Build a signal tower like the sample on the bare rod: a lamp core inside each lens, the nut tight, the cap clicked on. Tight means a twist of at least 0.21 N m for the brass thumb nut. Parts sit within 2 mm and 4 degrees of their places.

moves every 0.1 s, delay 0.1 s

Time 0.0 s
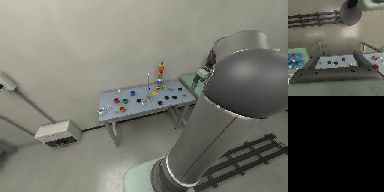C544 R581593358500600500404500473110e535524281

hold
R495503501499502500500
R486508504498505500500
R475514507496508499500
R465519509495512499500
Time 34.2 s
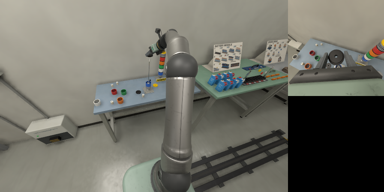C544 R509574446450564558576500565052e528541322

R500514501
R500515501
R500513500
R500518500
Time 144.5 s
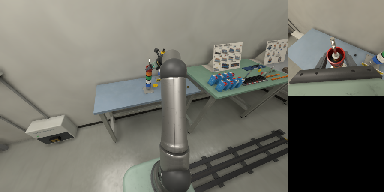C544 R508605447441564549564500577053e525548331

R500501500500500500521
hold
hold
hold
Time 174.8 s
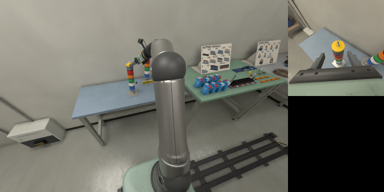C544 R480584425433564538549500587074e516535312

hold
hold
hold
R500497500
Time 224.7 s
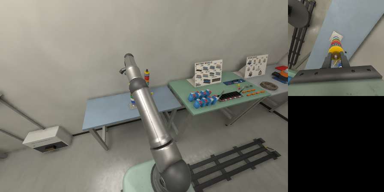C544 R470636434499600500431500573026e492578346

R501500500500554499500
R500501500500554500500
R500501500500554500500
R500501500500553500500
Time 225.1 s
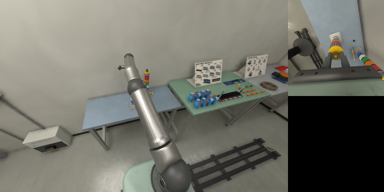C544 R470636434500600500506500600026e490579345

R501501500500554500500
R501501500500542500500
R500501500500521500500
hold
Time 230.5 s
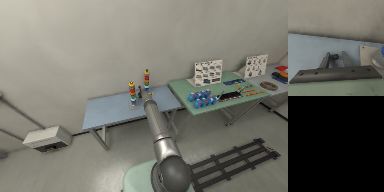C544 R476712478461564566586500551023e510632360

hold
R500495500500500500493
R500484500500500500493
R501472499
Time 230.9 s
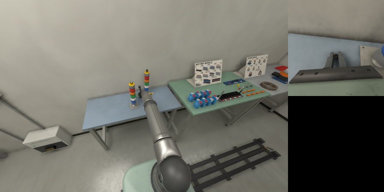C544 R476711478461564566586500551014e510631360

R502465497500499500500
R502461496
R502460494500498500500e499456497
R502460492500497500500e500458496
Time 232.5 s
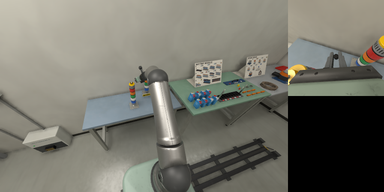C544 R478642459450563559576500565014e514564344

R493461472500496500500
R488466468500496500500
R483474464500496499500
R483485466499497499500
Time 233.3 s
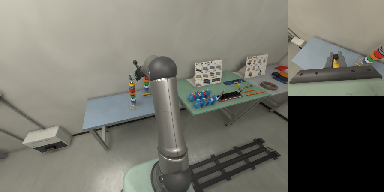C544 R469622436445564554570500571014e513544324

hold
hold
R500505501
R500511501
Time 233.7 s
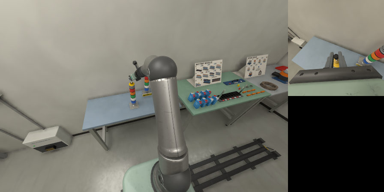C544 R468623435445564554570500571014e513543324

R500512501
R500509500
R500507500
R500507500
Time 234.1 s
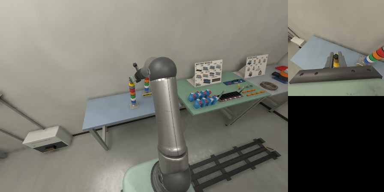C544 R468627435445564554570500571014e513545326

R499507500e496503503
R499506501
R499505501
hold
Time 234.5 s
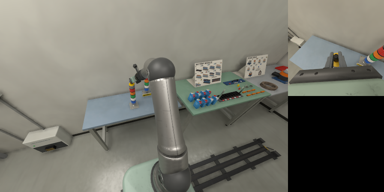C544 R468629436445564554570500571014e513546327

hold
R500502500
R500499500
R500498500
hold
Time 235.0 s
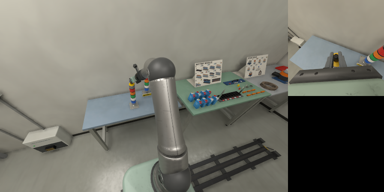C544 R468629435445564554570500571014e513545327

hold
hold
R500497500
R500494500
R500493500
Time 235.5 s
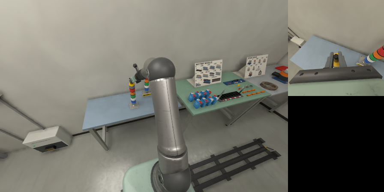C544 R468628435445564554570500571014e513545326

R500494500
R500499501
R500504501
R500507500
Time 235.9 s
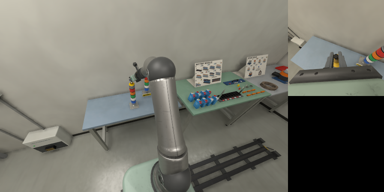C544 R468626435445564554570500571014e512545326

R500507500
R500507500
R499507501
R499505501
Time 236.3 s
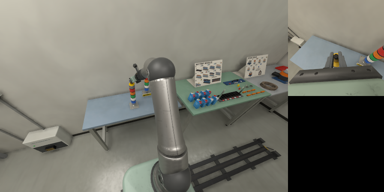C544 R468629435445564554570500571014e513546327

R499505501
R499506502
hold
hold
R499502501
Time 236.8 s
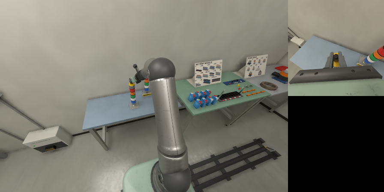C544 R468629436445564554570500571014e513546328

R500498500
hold
hold
R500497500500500500536
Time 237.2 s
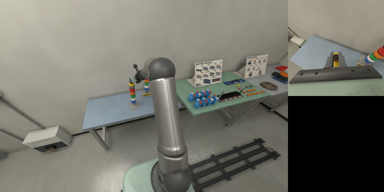C544 R469629435445564554570500571014e513546327

hold
hold
hold
R501500500
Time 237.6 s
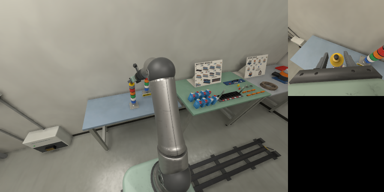C544 R468629435445564554570500571050e513545327

R505495495
R510489488
R516483477
R518480468
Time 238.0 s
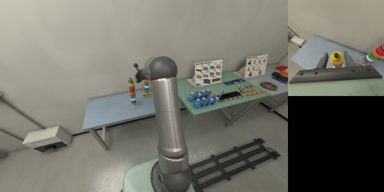C544 R471626433445564554570500571050e514543324

R518480463
R516484462
R511490469
R506494478
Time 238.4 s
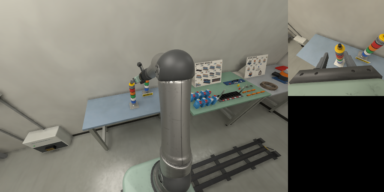C544 R478618418445564554570500571050e519533309

R502498489
R501499497
hold
hold
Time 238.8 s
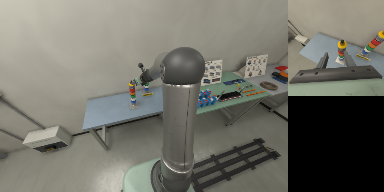C544 R480616412445564554570500571050e520531304

hold
hold
hold
hold
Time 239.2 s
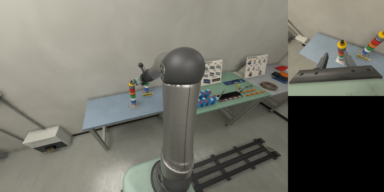C544 R480616412445564554570500571050e520531304

hold
hold
hold
hold
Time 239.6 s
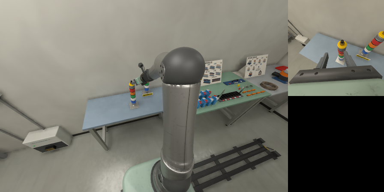C544 R480616412445564554570500571050e520531304

done
